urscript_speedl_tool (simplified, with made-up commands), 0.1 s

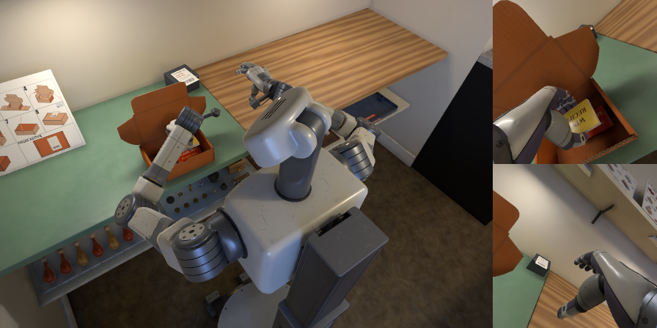R 18 783 1024, -36 77 53, -43 -64 63, 92, tips 15 -7 124, 21 100 125, 4 101 125, -13 101 122, -27 97 106. L -198 930 875, 0 100 0, 53 0 -85, 53, tips 14 -12 124, 21 -79 125, 4 -80 125, -12 -80 122, -27 -76 109. Base. Camera 1873, 2 77 64, 100 -3 0

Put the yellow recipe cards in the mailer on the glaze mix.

right: speedl(in_tool([0.000, 0.000, 0.000, 0.00, 0.00, 0.00]), a=5)
right: rq_move(11)
right: set_thumb([0.000, 0.000, 0.000])
right: set_index([0.000, 0.000, 0.000])
right: set_middle([0.000, 0.000, 0.000])
right: set_ring([0.000, 0.000, 0.000])
right: set_little([0.000, 0.000, 0.000])
left: speedl(in_tool([0.007, -0.002, 0.127, 0.00, 0.00, 0.00]), a=5)
left: rq_move(155)
left: set_thumb([0.000, 0.000, 0.000])
left: set_index([0.000, 0.000, 0.000])
left: set_middle([0.000, 0.000, 0.000])
left: set_ring([0.000, 0.000, 0.000])
left: set_little([0.000, 0.000, 0.000])
set_base([0.000, 0.000, 0.00])
